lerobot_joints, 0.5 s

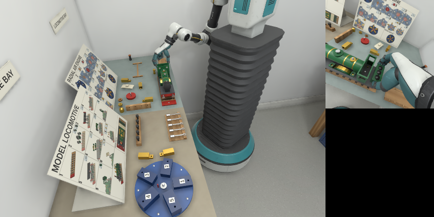R joints -11 16 128 3 -79 44, 388 -285 958, 13 23 -96, 86 -51 0, 53, tips 15 13 124, 23 81 125, 6 81 125, -10 42 56, -22 42 51. Torso joints 449. Base. Camera 989 597 1553, -40 -62 -67, -80 60 -8
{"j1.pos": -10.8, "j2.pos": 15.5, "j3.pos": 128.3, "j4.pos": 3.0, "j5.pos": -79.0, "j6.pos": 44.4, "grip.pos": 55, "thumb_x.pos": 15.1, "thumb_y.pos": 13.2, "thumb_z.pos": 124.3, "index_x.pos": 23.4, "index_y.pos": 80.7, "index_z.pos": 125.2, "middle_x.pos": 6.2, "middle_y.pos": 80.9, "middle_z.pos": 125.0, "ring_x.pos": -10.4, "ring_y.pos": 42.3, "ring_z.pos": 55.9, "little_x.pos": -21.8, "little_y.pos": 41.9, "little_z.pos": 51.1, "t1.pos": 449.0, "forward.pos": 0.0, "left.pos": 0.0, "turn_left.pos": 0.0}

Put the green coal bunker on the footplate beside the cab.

{"j1.pos": -10.4, "j2.pos": 15.0, "j3.pos": 128.0, "j4.pos": 2.7, "j5.pos": -79.1, "j6.pos": 44.1, "grip.pos": 39, "thumb_x.pos": 16.3, "thumb_y.pos": 35.2, "thumb_z.pos": 120.4, "index_x.pos": 22.5, "index_y.pos": 69.4, "index_z.pos": 123.7, "middle_x.pos": 6.0, "middle_y.pos": 69.4, "middle_z.pos": 122.2, "ring_x.pos": -10.6, "ring_y.pos": 42.6, "ring_z.pos": 55.6, "little_x.pos": -21.4, "little_y.pos": 41.9, "little_z.pos": 51.0, "t1.pos": 449.0, "forward.pos": 0.0, "left.pos": 0.0, "turn_left.pos": 0.0}
